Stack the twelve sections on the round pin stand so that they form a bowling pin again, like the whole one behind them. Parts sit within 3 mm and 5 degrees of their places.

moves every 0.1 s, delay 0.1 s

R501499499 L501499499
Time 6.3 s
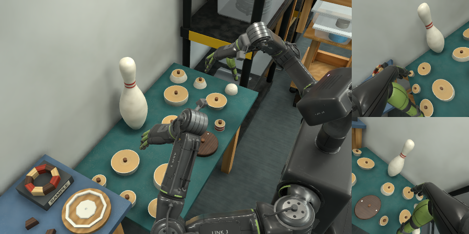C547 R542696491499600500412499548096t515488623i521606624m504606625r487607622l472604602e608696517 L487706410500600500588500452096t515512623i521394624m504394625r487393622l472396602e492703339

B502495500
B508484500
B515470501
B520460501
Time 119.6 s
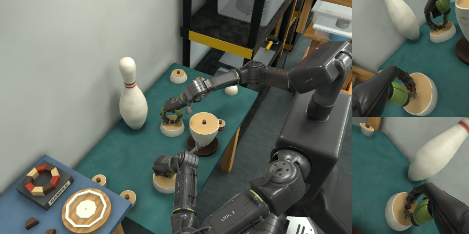C547 R494768495499600500402499520023t515529624i524568625m506567625r490540566l479539559e585727527 L488768426500600500576500435008t515466624i523442625m506443625r489458556l478458551e505713333

Ri500501501m500501501r500500501l500500501
Rt499492502m500502501
Rt499502500i500496500m500495500
Rt500505500i500495500
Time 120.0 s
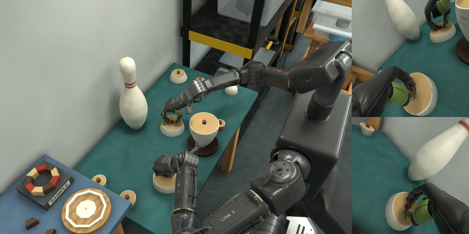C547 R494768495499600500402499520024t515528624i523567625m506567625r490540566l479539559e585727527 L488768426500600500576500435008t515466624i523442625m506443625r489458556l478458551e505713333

R501499500i500494500m500495500
Rt500504500i500495500m500495500
Rt500504500i500494500m500495500 Lt499491497r500499500
Rt500504500i500494500m500495500
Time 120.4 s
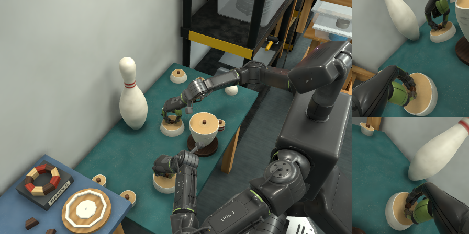C547 R494768495499600500402499520014t515532624i523561626m506561625r490540566l479539559e585727527 L488768426500600500576500435008t515466624i523442625m506443625r489458556l478458551e505713333

Rt500504500i500494500m500500499
Rt500503499i500498499m500498499
Rt501508497i499496498m500495498r500500498l500501498
Rt501513495i498494497m500493497r500500497l501500497
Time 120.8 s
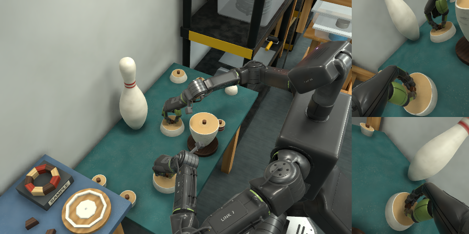C547 R494767495499600500402499520010t515534625i524558626m506559625r490540566l479539559e585727527 L488768426500600500576500435008t515466624i523442625m506443625r490457556l478458551e505713333

Rl501501497
Rt501513496i499493498m499493497r500500497l501501498 Li500503499m500506497
Rr500500497l500500498
Rl500500498
Rr500500497l500500498
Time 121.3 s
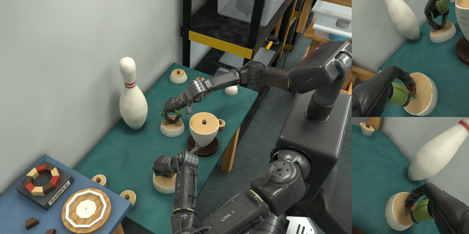C547 R494768495499600500402499520007t515535624i524557626m506558625r490540562l479540555e585727527 L488768426500600500576500435008t515466624i524442625m507443625r490457556l478458551e505713333

hold
Rr500501497l500501498
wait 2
R501498500i498493497r500501498l500501499 L501497501
R501497500 L501496501
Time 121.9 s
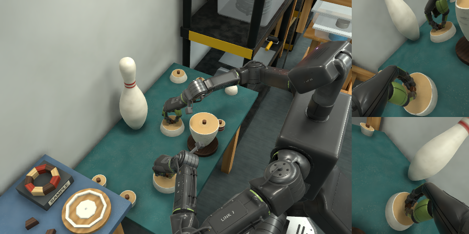C547 R494768495499600500402499520007t515535624i524557626m506558625r490541558l479541552e585727527 L488768426500600500576500435008t515466624i524442625m507443625r490457556l478458551e505713333

R501496500 L501495500
R500493500r499502499l500500499 L501494500
R500492500 L501494500
R501494500 L501495500t500490497m499507497
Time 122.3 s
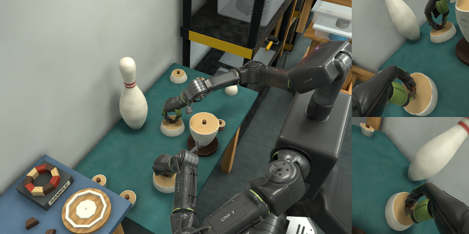C547 R494767495499600500402499520007t515535624i524557625m506558625r490542556l478542551e584727527 L488766426500600500576500435008t515466624i524442625m507443625r490457556l478458551e505713333

R502496500 L500495499t500489496i499504499
Lt500487496m499508496
Li499505499
hold
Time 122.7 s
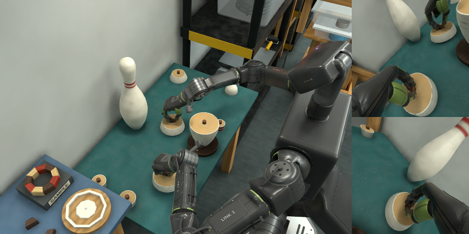C547 R494765495499600500402499520007t515535624i524557625m506558625r490543556l478542551e584726528 L487765425500600500576500435008t515465624i524442625m506443625r490457556l478458551e505712332

Lm500508496
hold
hold
R502497502 L501496501
